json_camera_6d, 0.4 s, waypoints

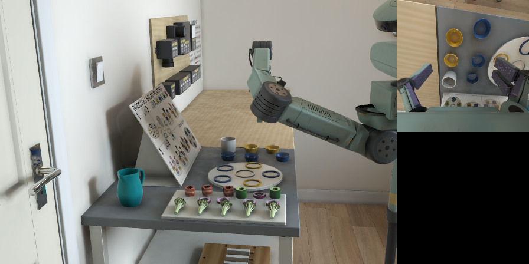R 234 -53 1678, 3 96 26, -6 27 -96, 120. Base. Camera 545, -3 -96 -26
{"arm": {"position": [0.234, -0.053, 1.678], "rotation": [0.998, -0.016, -0.065, -0.058, 0.265, -0.962], "gripper": 0.120}, "base": [0.000, 0.000, 0.000]}

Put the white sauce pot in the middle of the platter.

{"arm": {"position": [0.195, -0.072, 1.695], "rotation": [0.957, -0.106, 0.268, 0.287, 0.243, -0.927], "gripper": 0.072}, "base": [0.000, 0.000, 0.000]}
